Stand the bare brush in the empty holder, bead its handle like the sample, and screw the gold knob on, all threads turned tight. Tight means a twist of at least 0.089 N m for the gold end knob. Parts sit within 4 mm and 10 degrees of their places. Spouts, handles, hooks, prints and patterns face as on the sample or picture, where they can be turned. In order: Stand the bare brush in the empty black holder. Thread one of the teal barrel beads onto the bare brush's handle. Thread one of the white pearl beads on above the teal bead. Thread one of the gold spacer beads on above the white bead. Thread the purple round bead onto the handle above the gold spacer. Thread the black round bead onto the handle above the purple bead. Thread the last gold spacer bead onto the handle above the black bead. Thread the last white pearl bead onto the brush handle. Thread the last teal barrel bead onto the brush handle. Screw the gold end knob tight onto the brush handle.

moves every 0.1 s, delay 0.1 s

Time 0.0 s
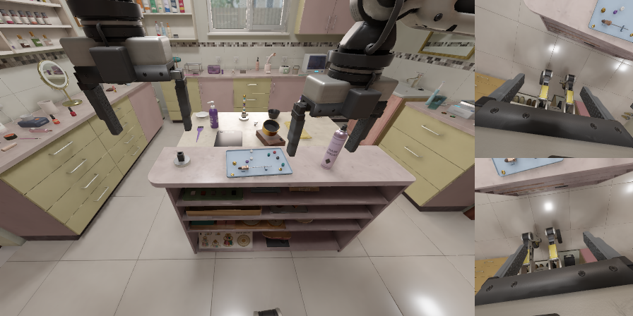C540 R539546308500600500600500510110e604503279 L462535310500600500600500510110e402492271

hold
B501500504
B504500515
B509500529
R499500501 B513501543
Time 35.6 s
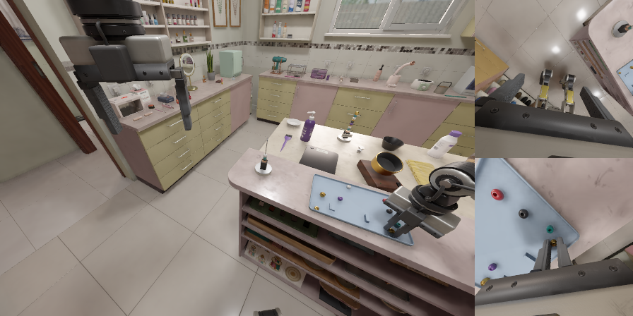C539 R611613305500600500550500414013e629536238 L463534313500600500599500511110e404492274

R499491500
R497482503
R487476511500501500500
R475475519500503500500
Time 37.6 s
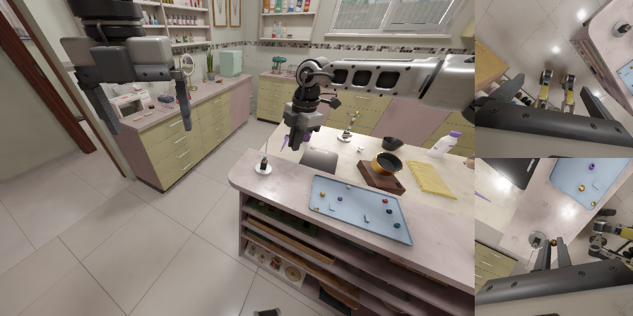C539 R544574357500600499531499405013e592515300 L463535313500600500599500511110e404492274

R468490524501503500500
R473495521
R480498516500502501500
R484500512
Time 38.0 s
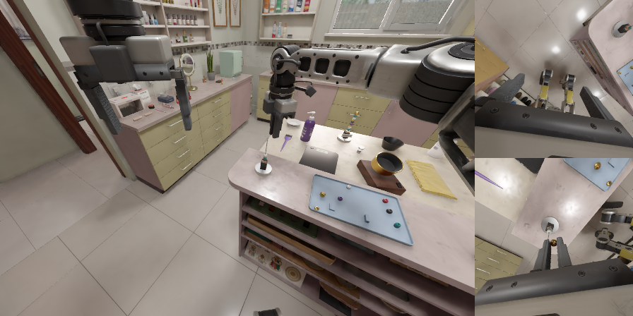C539 R530570367500600500527500404013e574514308 L463534313500600500599500511110e404492274

R492500507
hold
R501500500
hold
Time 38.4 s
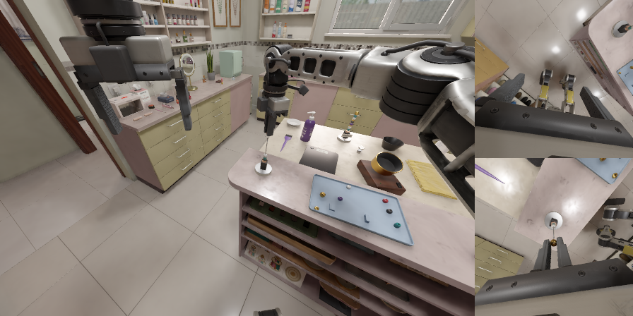C539 R527570369500600500526500404013e567515309 L464534313500600500599500511110e404492274

hold
R500500500
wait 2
R500506500
R500512500
R500513500
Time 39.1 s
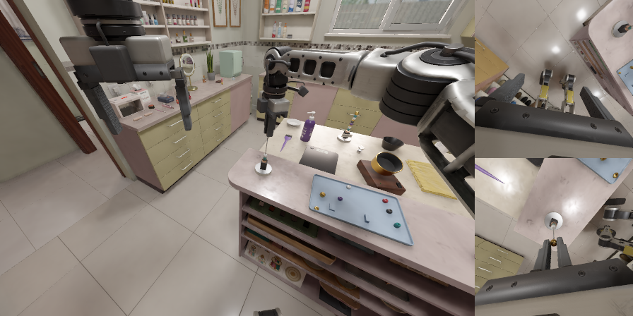C539 R527572369500600500526500404013e567516309 L463534313500600500599500511110e404492274

R500511500
R500514500
R501520501
R501528500
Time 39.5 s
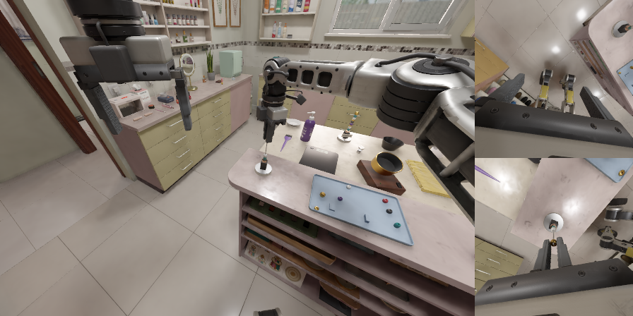C539 R527578369500600500526500404013e568518310 L463534313500600500599500511110e404492274

R500533500
R499529500
R500520500
R500510500
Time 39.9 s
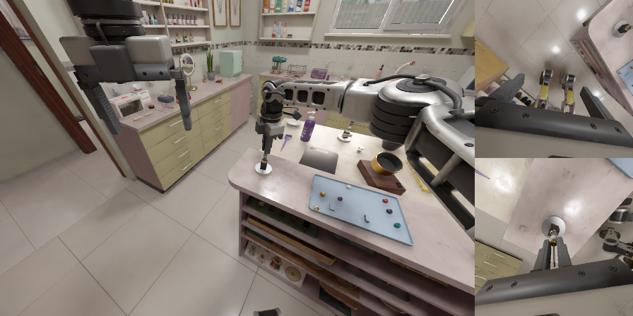C539 R527590369500600500526500404013e568525311 L463534313500600500599500511110e404492274

R500503500
hold
hold
R500500500500500500510
hold
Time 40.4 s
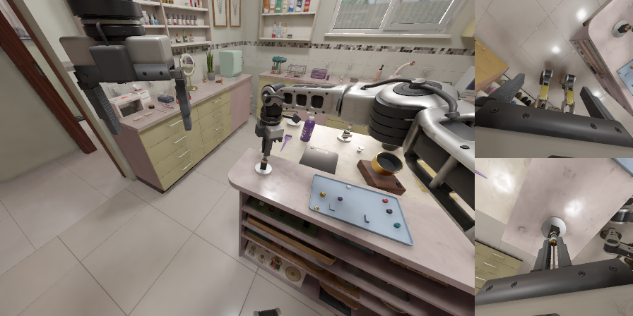C539 R528592369500600500526500404013e568526311 L463534313500600500599500511110e404492274

hold
hold
R504499501
R512498503
R523498499500501500500
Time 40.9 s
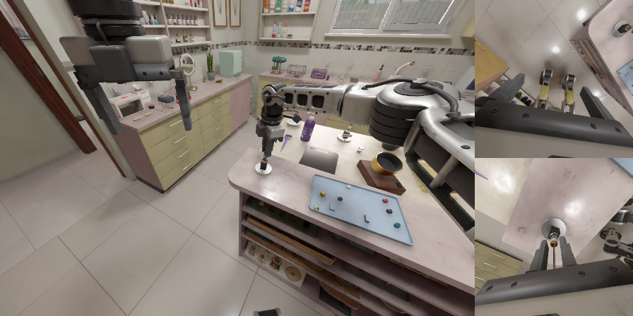C539 R529592370500600500526500404023e568526311 L463534313500600500599500511110e404492274

R534501490500503500500
R540505481500504500500
R541508475500505500500e545493482
R541509472500506500500
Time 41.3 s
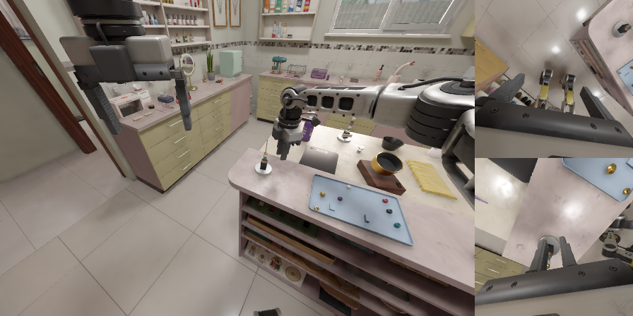C539 R544593364500600500522500402023e582525307 L463534313500600500599500511110e404492274

R541509470500506500500
R541509470500506500500
R541509470499506500500
R540509471499506500500
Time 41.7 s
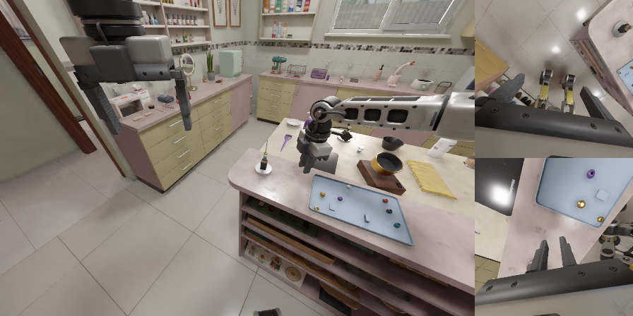C539 R562597351500600501513501401023e601523296 L463534313500600500599500511110e404492274

R541509471500506499500
R540509471500505499500
R537509473499505500500
R531509478499504500500
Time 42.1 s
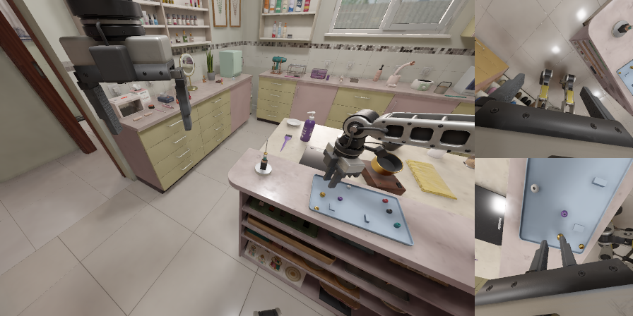C539 R579601338500600501504501400023e615526281 L463534313500600500599500511110e404492274

R521510485500503500500
R512511491500502500500
R506511496
R502508499
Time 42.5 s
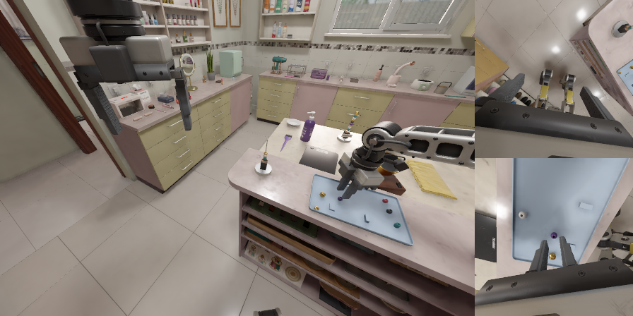C539 R588605332500600500500500400023e621529272 L463534313500600500599500511110e404492274

hold
R500501500
hold
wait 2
R500506500
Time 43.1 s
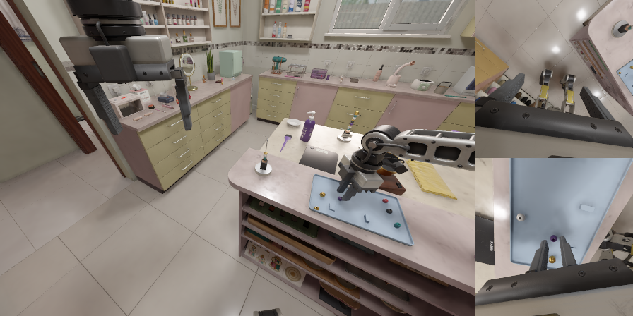C539 R588607332500600500500500400023e621529272 L463534313500600500599500511110e404492274

R500511500
R500513500
R500511500
R500506500
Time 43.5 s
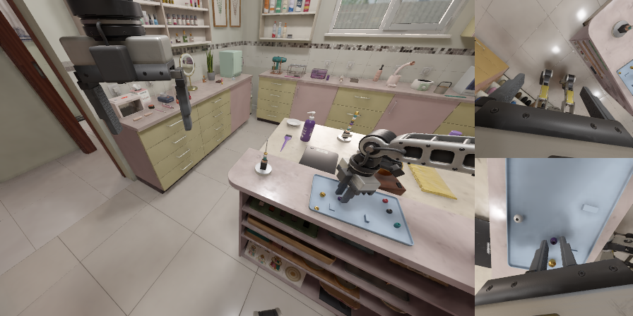C539 R588611332500600500500500400023e621530273 L463534313500600500599500511110e404492274

hold
hold
R500500500500500500487
hold
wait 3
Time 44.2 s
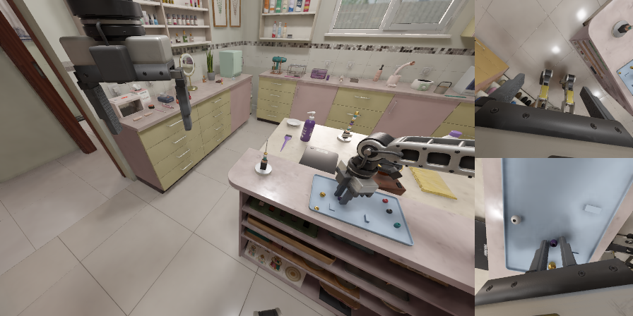C539 R588612332500600500500500400023e620530273 L463534313500600500599500511110e404492274

hold
R500495500
R500486500e500494499
R492477505
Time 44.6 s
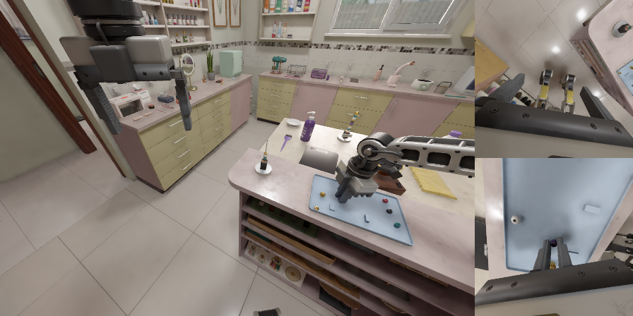C539 R588612332500600500500500400013e620530273 L463534313500600500599500511110e404492274

R480471512
R470469518
R463470522
R460472524
